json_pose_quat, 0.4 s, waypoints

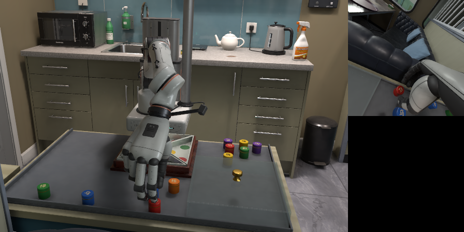R 884 180 857, -1 -1 -100, 98 -20 -1, 42, tips 21 35 176, 34 98 178, 9 98 178, -14 57 94, -31 55 85. Base. Camera 1637 336 1363, -93 -13 -36, -15 99 2
{"arm": {"position": [0.884, 0.180, 0.857], "rotation": [0.002, -0.776, -0.631, 0.008], "gripper": 0.042, "thumb": [0.021, 0.035, 0.176], "index": [0.034, 0.098, 0.178], "middle": [0.009, 0.098, 0.178], "ring": [-0.014, 0.057, 0.094], "little": [-0.031, 0.055, 0.085]}, "base": [0.000, 0.000, 0.000]}

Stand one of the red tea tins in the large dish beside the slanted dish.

{"arm": {"position": [0.891, 0.183, 0.854], "rotation": [-0.002, -0.776, -0.631, 0.001], "thumb": [0.022, 0.035, 0.176], "little": [-0.030, 0.055, 0.085]}}
